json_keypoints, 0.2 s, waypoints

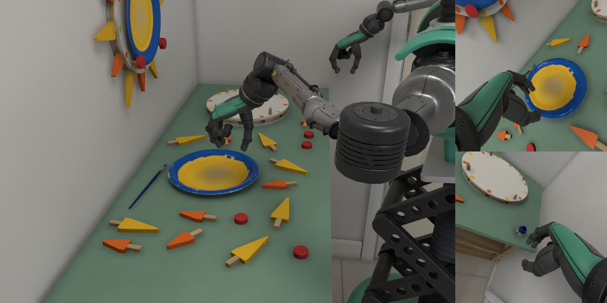R 399 -424 102, 0 0 -100, 100 9 0, 34, tips 15 22 124, 24 72 126, 7 71 125, -10 40 66, -21 39 60. L 472 269 120, 0 -1 -100, -100 1 0, 43, tips 15 -19 124, 23 -77 125, 6 -77 125, -10 -41 66, -22 -39 59. Base. Camera 18 1131 603, 42 -78 -46, -89 -46 -3
{"right": {"points": [399.3, -423.6, 222.2, 372.3, -426.5, 102.2, 426.2, -421.5, 102.2], "thumb": [14.7, 22.4, 124.1], "index": [23.9, 71.7, 125.6], "middle": [6.7, 71.4, 125.3], "ring": [-9.8, 40.1, 66.2], "little": [-21.0, 38.8, 59.6]}, "left": {"points": [471.6, 269.3, 239.6, 440.3, 268.8, 119.5, 503.7, 268.4, 119.7], "thumb": [15.2, -18.6, 124.0], "index": [23.4, -77.0, 125.2], "middle": [5.9, -77.0, 124.6], "ring": [-10.1, -40.6, 66.0], "little": [-21.5, -39.3, 59.4]}, "base": [0.0, 0.0, 0.000]}

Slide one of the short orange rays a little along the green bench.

{"right": {"points": [399.3, -423.7, 222.2, 372.3, -426.6, 102.2, 426.2, -421.6, 102.2], "index": [23.1, 72.1, 125.1], "middle": [6.7, 71.3, 125.3], "ring": [-9.9, 40.2, 65.4], "little": [-21.1, 39.3, 59.2]}, "left": {"points": [475.5, 308.1, 241.3, 445.3, 302.7, 121.4, 505.1, 313.3, 121.2], "thumb": [15.7, -25.5, 123.1], "index": [23.4, -72.0, 124.7], "middle": [6.0, -72.2, 124.2], "ring": [-10.1, -40.6, 65.1], "little": [-21.2, -39.2, 59.7]}, "base": [0.0, -0.2, 0.000]}
